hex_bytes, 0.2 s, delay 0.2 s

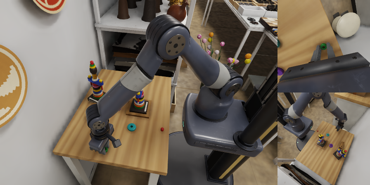R -131 663 348, 0 100 0, -36 0 -93, 22. Base. Camera 677, 2 68 73, 100 -2 0

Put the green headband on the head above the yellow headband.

81B7535FE800800800E4B800800800
